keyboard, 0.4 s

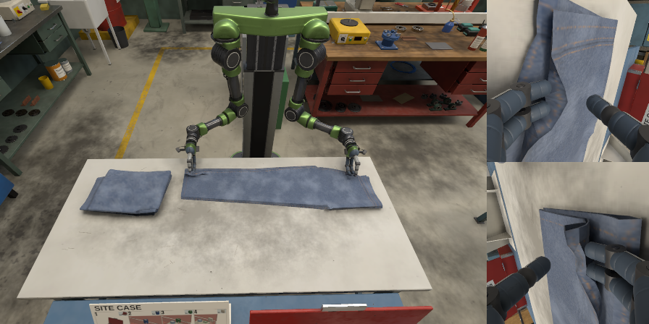R -276 1067 843, 2 56 -83, -2 83 56, 34, tips 0 -26 145, 12 25 146, -12 25 147. L 624 1068 836, 2 56 -83, 2 -83 -56, 35, tips 0 27 145, 12 -25 147, -12 -25 147. Base. Camera 1114, 1 76 65, 100 -1 0

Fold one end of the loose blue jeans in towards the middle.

R> r2 w5 z12 thumb 0 3 -1 index 0 -3 0 middle 0 -2 0 L> r2 w6 z11 thumb 0 -3 0 index 0 2 0 middle 0 2 0
